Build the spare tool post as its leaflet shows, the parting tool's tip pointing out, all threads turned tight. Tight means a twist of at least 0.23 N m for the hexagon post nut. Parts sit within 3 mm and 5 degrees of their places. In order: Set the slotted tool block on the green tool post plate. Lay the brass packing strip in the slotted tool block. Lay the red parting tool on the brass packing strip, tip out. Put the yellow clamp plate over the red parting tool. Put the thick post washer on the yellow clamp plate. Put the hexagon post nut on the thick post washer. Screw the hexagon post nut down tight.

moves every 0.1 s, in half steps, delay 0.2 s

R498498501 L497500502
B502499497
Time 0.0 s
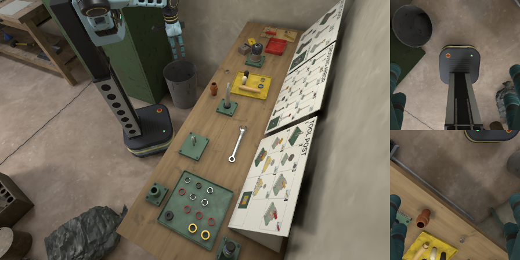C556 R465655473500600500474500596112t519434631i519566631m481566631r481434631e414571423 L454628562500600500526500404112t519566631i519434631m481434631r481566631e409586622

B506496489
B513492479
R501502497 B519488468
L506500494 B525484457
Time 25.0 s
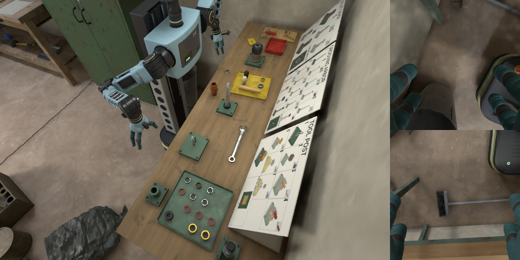C556 R422713386500600500549500587112t519434631i519566631m481566631r481434631e378687440 L527756603521598498492500400080t519548631i519452631m481452631r481548631e527625600

R500554500e500554500 L500554500e500554500
R502552499e499554498 L500552500e499554498
R502556499e500556500 L500556500e500556500
R502556499e500556500 L500556500e500556500
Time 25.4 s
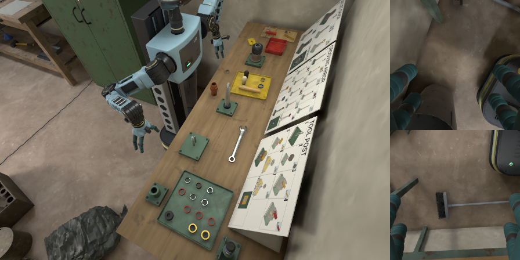C556 R422721386500600500549500587112t519434631i519566631m481566631r481434631e378695440 L527763603521598498492500400080t519548631i519452631m481452631r481548631e527634600

R499554498e500556500 L500554500e500554500
R500552500e500554500 L502552499e499552498
R500554500e500554500 L502554499e500554500
R500554500e500554500 L501552497e500554500
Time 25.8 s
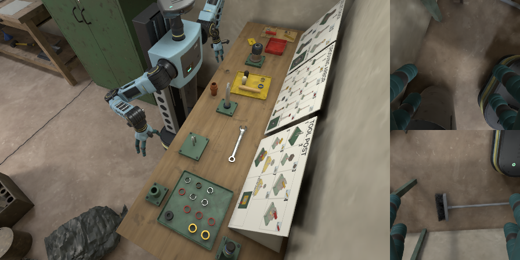C556 R422730386500600500550500587112t519434631i519566631m481566631r481434631e378704440 L527772603521598498492500400080t519548631i519452631m481452631r481548631e527643600

R500554500e500554500 L500554500e500554500
R500554500e500554500 L500554500e500554500
R500556500e500554500 L500556500e500556500
R502554499e499556498 L500554500e500554500
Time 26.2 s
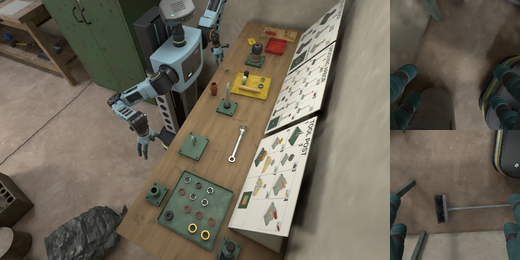C556 R422738386500600500549500587112t519434631i519566631m481566631r481434631e378713440 L527781603521598498492500400080t519548631i519452631m481452631r481548631e527652600

R502556499e500556500 L500556500e500556500
R501556497e500556500 L500556500e500556500
R499556498e500556500 L500556500e500556500
R500556500e500556500 L500554500e500554500
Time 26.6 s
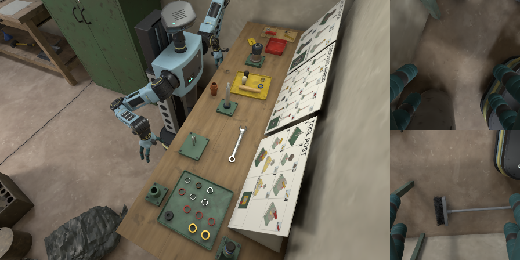C556 R422749386500600500550500587112t519434631i519566631m481566631r481434631e378722440 L527791603521598498492500400080t519548631i519452631m481452631r481548631e527661600

R500554500e500554500 L500554500e500554500
R500554500e500554500 L499552498e500552500
R500552500e500554500 L501552497e500552500
R500550500e499552498 L502548499e499548498
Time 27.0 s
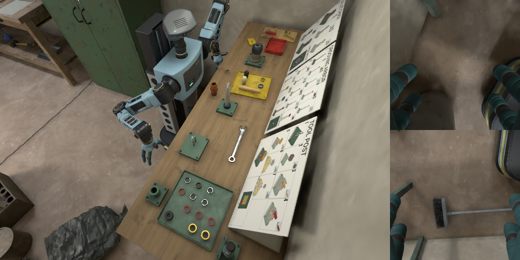C556 R422756386500600500549500587112t519434631i519566631m481566631r481434631e378731440 L527799603521598498492500400080t519548631i519452631m481452631r481548631e527670600

R502544499e499552496 L500542500e495542496
R502536499e500544493 L500536500e494534494
R500526500e499534496 L500526500e495526496
R500518500e499520498 L500518500e496518498
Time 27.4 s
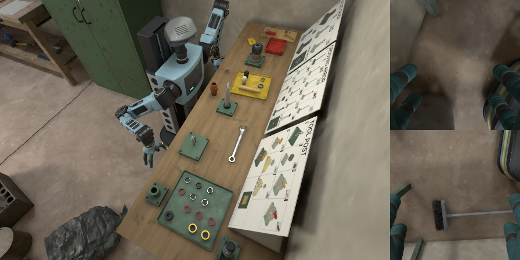C556 R422764386500600500549500587112t519434631i519566631m481566631r481434631e378739439 L527806603521598498492500400080t519548631i519452631m481452631r481548631e526677600

L500510500
hold
hold
hold
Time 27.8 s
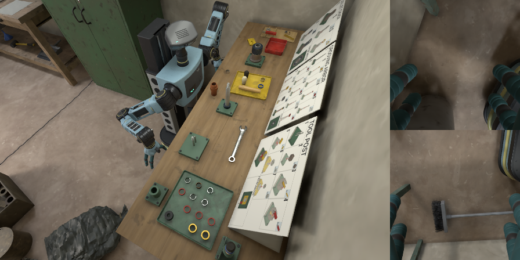C556 R422766386500600500549500587112t519434631i519566631m481566631r481434631e378742439 L527808603521598498492500400080t519548631i519452631m481452631r481548631e526679599

hold
R499506498 L500506500
R499512498e500514500 L500512500e500512500
R500522500e500524500 L500522500e500522500
R500530500e502534499 L500530500e499530498
R502538499e500540500 L499538498e500538500
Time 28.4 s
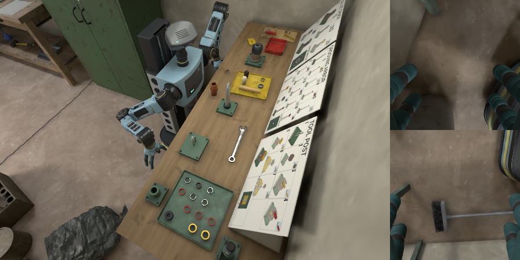C556 R422768386500600500550500587112t519434631i519566631m481566631r481434631e378743439 L527811603521598498492500400080t519548631i519452631m481452631r481548631e526681600

R502548499e500546500 L502546499e503548501
R500556500e499550503 L502556499e504556502
R500564500e499556506 L500564500e505566504
R500566500e501558504 L500566500e505568504
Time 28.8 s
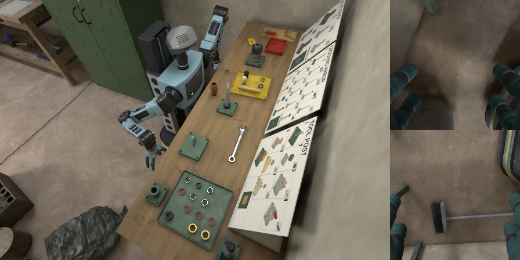C556 R422776386500600500549500587112t519434631i519566631m481566631r481434631e378750439 L527818603521598498492500400080t519548631i519452631m481452631r481548631e526688600

R500564500e501558504 L500564500e504564502
R500560500e501558502 L500558500e501558502
R500556500e500556500 L500556500e500556500
R502556499e500556500 L500554500e500556500
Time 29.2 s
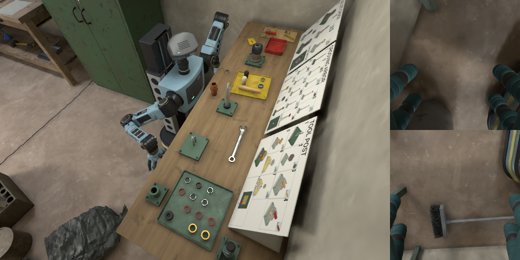C556 R422786386500600500550500587112t519434631i519566631m481566631r481434631e378760440 L527829603521598498492500400080t519548631i519452631m481452631r481548631e527698600

R502552499e499554498 L502552499e499552498
R502554499e500554500 L502554499e500554500
R500552500e500554500 L500552500e500554500
R500552500e500554500 L500552500e500552500
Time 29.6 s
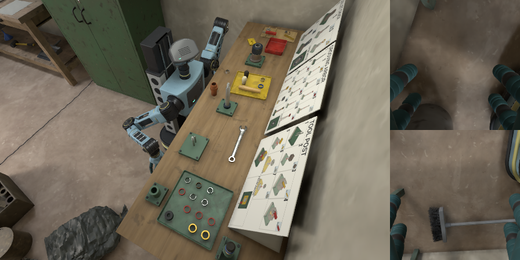C556 R422794386500600500549500587112t519434631i519566631m481566631r481434631e378769440 L527836603521598498492500400080t519548631i519452631m481452631r481548631e527707600

R500556500e500554500 L500554500e500556500
R500556500e500556500 L500554500e500556500
R500554500e500554500 L500554500e500554500
R500552500e500554500 L500552500e500554500
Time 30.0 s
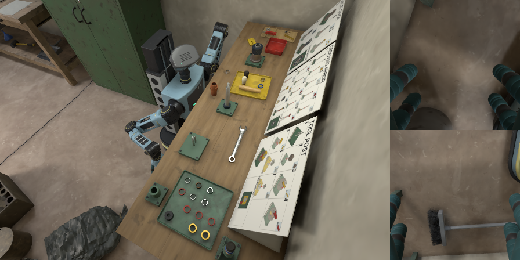C556 R422803386500600500549500587112t519434631i519566631m481566631r481434631e378777440 L527845603521598498492500400080t519548631i519452631m481452631r481548631e527716600

R499552498e500552500 L500552500e500554500
R499554498e500552500 L500554500e500554500
R500556500e500554500 L500556500e501556502
R500556500e500554500 L500556500e500556500
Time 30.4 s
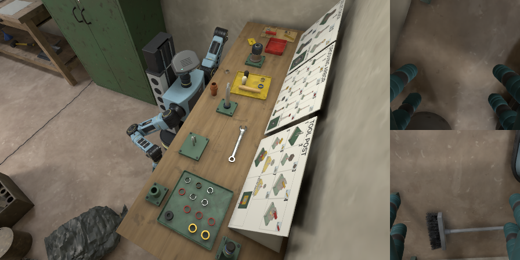C556 R422813386500600500550500587112t519434631i519566631m481566631r481434631e378786440 L527855603521598498492500400080t519548631i519452631m481452631r481548631e527725600

R500554500e500556500 L500554500e500554500
R500554500e499554498 L500552500e499552498
R502556499e500556500 L499554498e500554500
R502554499e500554500 L499554498e500554500
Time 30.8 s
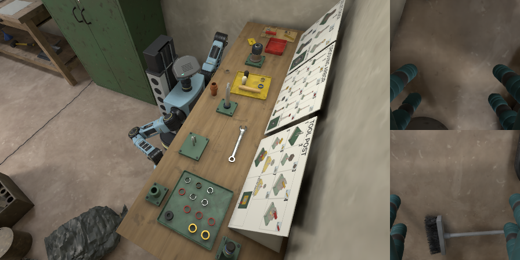C556 R422821386500600500550500587112t519434631i519566631m481566631r481434631e378795440 L527864603521598498492500400080t519548631i519452631m481452631r481548631e527734600

R500552500e500554500 L502552499e500552500
R500552500e500554500 L502554499e500554500
R500554500e500554500 L500554500e500554500
R500556500e500554500 L500556500e500556500
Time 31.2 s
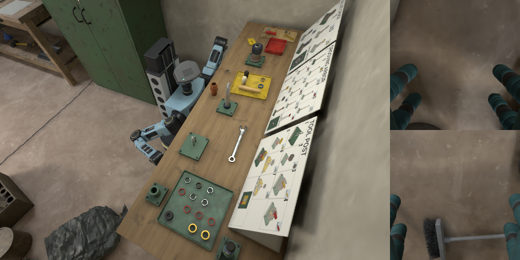C556 R422830386500600500549500587112t519434631i519566631m481566631r481434631e378804440 L527873603521598498492500400080t519548631i519452631m481452631r481548631e527742600

R500556500e500556500 L500554500e499554498
R500556500e500558500 L500556500e499556498
R500558500e500558500 L500558500e500558500
R502560499e500558500 L500558500e501560502
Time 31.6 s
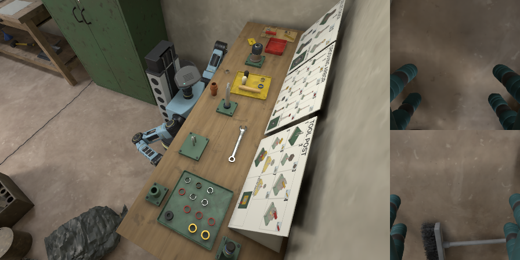C556 R422838386500600500550500587112t519434631i519566631m481566631r481434631e378813440 L527880603521598498492500400080t519548631i519452631m481452631r481548631e527751600

R500556500e500556500 L500556500e500556500
R500556500e500556500 L500556500e500556500
R500554500e500556500 L500554500e499556498
R500552500e501556497 L500552500e498552497
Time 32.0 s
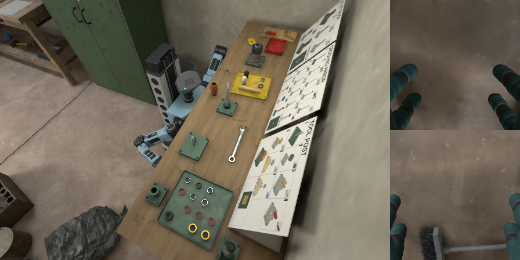C556 R422847386500600500549500587112t519434631i519566631m481566631r481434631e378822440 L527890603521598498492500400080t519548631i519452631m481452631r481548631e527761600

R500546500e500556493 L500544500e494544494
R500536500e500546493 L500536500e494536494
R500528500e499532496 L500526500e496526498
Re501518497 L500518500e498518501
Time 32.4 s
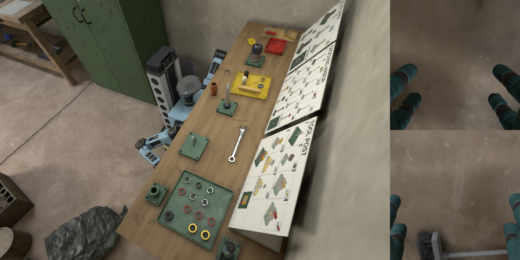C556 R422856386500600500550500587112t519434631i519566631m481566631r481434631e378831439 L527898603521598498493500400080t519548631i519452631m481452631r481548631e526768599

R500510500
L500504500
hold
hold
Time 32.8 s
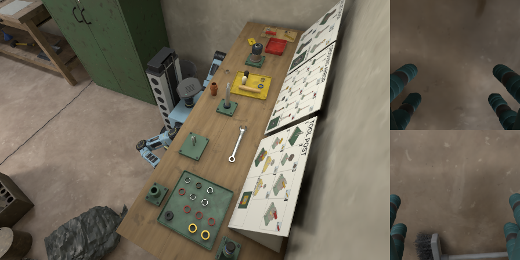C556 R422857386500600500549500587112t519434631i519566631m481566631r481434631e378833439 L527899603521598498492500400080t519548631i519452631m481452631r481548631e526770599

L526502488t500501500i500499500m500499500r500501500
L554504477
L585506466
L606508462m500499500r500501500
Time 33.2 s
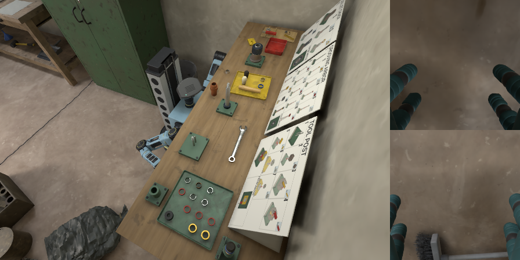C556 R422857386500600500549500587112t519434631i519566631m481566631r481434631e378833439 L530900601521598498493500400081t519549631i519452631m481452631r481548631e527770599

L620508460
L626510458
L628512462
L631514467
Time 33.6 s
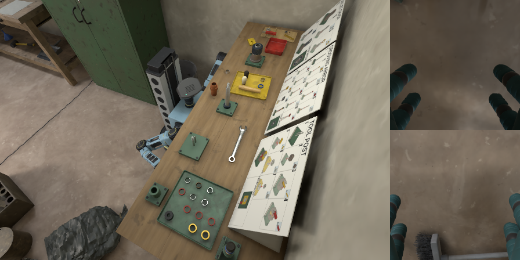C556 R422857386500600500549500587112t519434631i519566631m481566631r481434631e378833439 L548901595520598499492500400081t519549631i519451631m481451631r481549631e535771594

L631516474
L632516478
L632516486
L632518490
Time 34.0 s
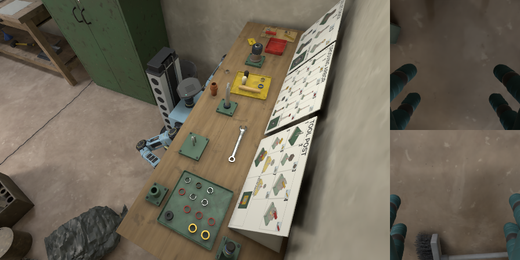C556 R422857386500600500549500587112t519434631i519566631m481566631r481434631e378833439 L572904590520598498492500400081t519549631i519451631m481451631r481549631e544775589

L632518497
L625520502
L611518506
L595516510502498499500
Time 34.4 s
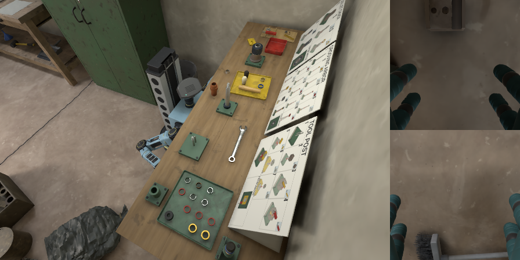C556 R422857386500600500549500587112t519434631i519566631m481566631r481434631e378833439 L593907590520598498492500400081t519549631i519451631m481451631r481549631e550783587

L576512510
L560508511
L536506508
hold
